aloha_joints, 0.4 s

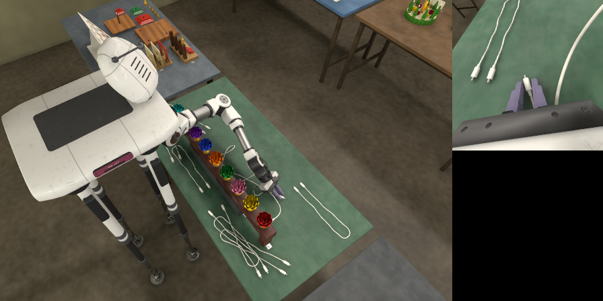R joints -17 76 112 114 146 41 -50, 594 -424 816, 24 -67 -70, -94 -33 0, 18. Torso joints 690. Base. Camera -20 -858 2248, 32 47 -82, 81 -58 -2
[-0.301, 1.328, 1.956, 1.983, 2.556, 0.710, -0.880, 0.16, 0.690, 0.000, 0.000, 0.000]

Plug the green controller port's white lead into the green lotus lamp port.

[-0.301, 1.331, 1.955, 1.985, 2.549, 0.708, -0.878, 0.00, 0.690, 0.000, 0.000, 0.000]
